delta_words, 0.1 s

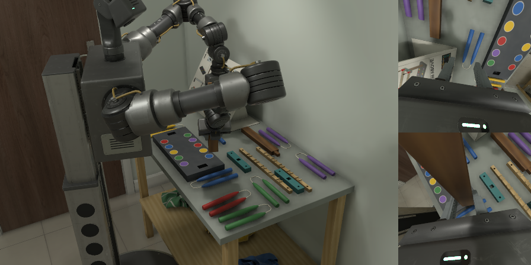R 18 741 1313, -6 77 63, 100 0 9, 35. L 55 723 1588, 0 100 0, -90 0 -45, 46. Base. Camera 904, -2 48 88, 100 4 0

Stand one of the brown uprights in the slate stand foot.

R left 28 down 20 tipaway 8 ccw 14 tipleft 2 close 35 L right 0 B500500500
